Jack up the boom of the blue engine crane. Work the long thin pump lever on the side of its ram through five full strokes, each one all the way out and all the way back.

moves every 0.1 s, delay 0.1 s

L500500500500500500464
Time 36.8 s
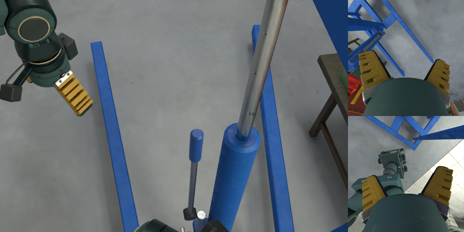C557 R498642269500600500581500441087e455568200 L448648357500600500420500559087e377576318

L505503500497497500500
L513507501492492500500
L521511503488487500500
L528515504484483499500
L534518503480479499500
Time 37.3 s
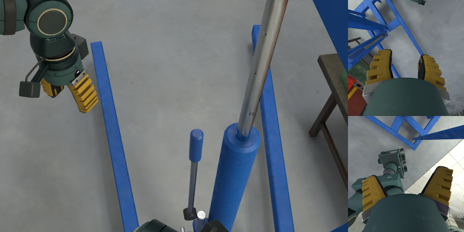C557 R498642269500600500581500441087e455568200 L454651358501599487412507547052e382579321

L538520503477476499500
L541521503476474499500
L543523503475473499500
L544524503474472498500
L545524503473471498500
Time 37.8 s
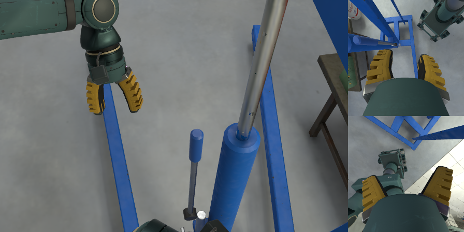C557 R498642269500600500581500441087e455568200 L475662359516586451402518498052e399598334

L545523502474472499500
L543522501475473499500
L538520499477475498500
L534519498479477498500
L528516496483481499500
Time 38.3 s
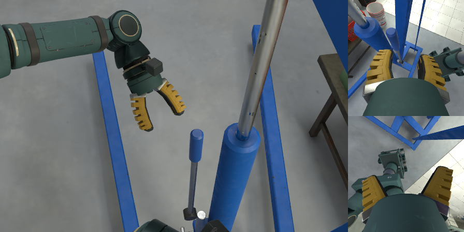C557 R498642269500600500581500441087e455568200 L497673360546558433415506447052e409621343

L523513494486484499500
L514507495491489499500
L506503497
hold
L500500500
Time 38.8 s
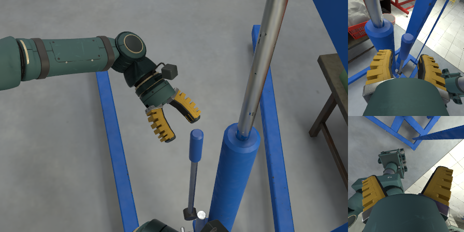C557 R498642269500600500581500441087e455568200 L505678358560545434428496431052e411627345

hold
L505504495
L512509488
L517512482
L518512481500500500487
L515511485
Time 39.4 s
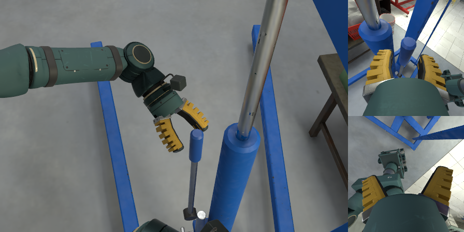C557 R498642269500600500581500441087e455568200 L511682353560545434427496431052e413629343

L510508489500500500467
L506505493
L503502496
L503502496
hold
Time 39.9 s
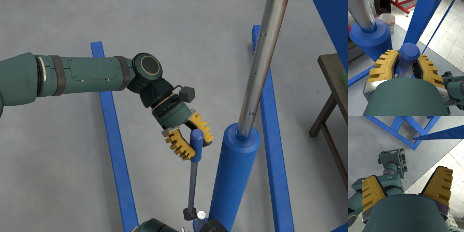C557 R498642269500600500581500441087e455568200 L514684349560546434428496431027e417631342

hold
L501502497500500499490
L490502495500500496500
L475503493501500492500
L457506491502501487500
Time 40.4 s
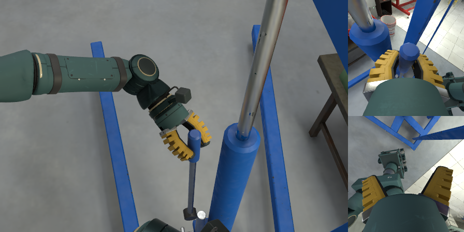C557 R498643269500600500581500441087e455568200 L512684349563543435428500431026e415629343

L446509489502501484500
L442513488502501483500
L443517488502501483500
L444521488502501483500
L445524488502501482500
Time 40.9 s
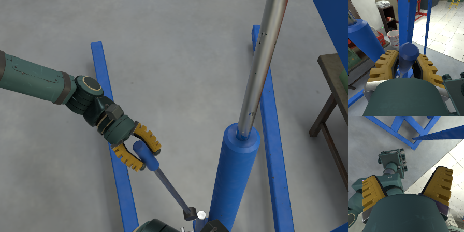C557 R498642269500600500581500441087e455568200 L484689344573526437432525431026e388623355

L447528489503501482500
L449532489503501482500
L450536489502501483500
L454537490502501483500
L464532492502500486500
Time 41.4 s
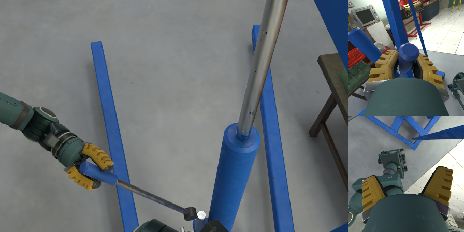C557 R498642269500600500581500441087e455568200 L458704340578504437444549434026e364638364

L478523493501500491504
L499504496500501500500
L518487500499501509500
L535474502498501515500
L543470503497500517500
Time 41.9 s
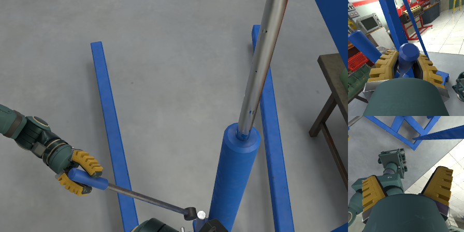C557 R498642269500600500581500441087e455568200 L455706340578502437445551434026e358645365

L549470505497500518500
L550473505497500519500
L552477505497500519500
L554479506497500518500
L556483506497500518500
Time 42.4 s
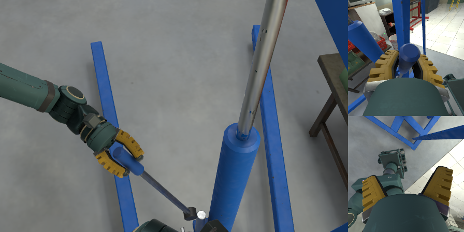C557 R498642269500600500581500441087e455568200 L481691344574524437432527432025e380626359

L557487507497500518500
L556491507498500518500
L555495507498500518500
L547498506498500515500
L533500504499500510500
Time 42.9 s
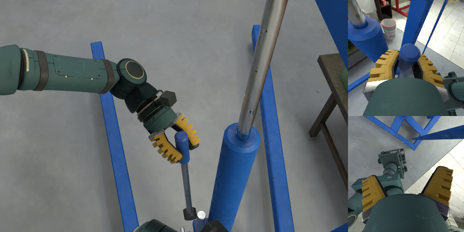C557 R498642269500600500581500441087e455568200 L510685348562543435427501431025e409626346

L504501500500500501500
L478501496501499493500
L457503495502499487500
L445507493502500484500
L441511492503500483500
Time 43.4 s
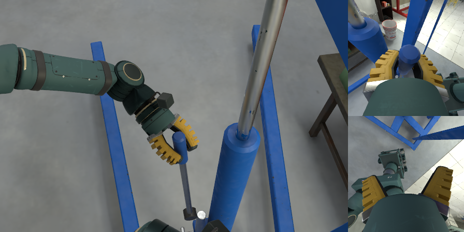C557 R498642269500600500580500441087e455568200 L504685346566539436428507431024e408625346

L440515492503501482500
L443519492502501482500
L443522492502500482500
L446526492503500483500
L446530492503500482500
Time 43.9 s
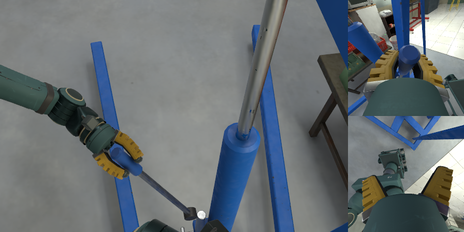C557 R498642269500600500581500441087e455568200 L475694342575518437435534432024e379627359

L449534493502501482500
L453535494502501483500
L461532495502500486500
L472526496501500490500
L485515498501500495500
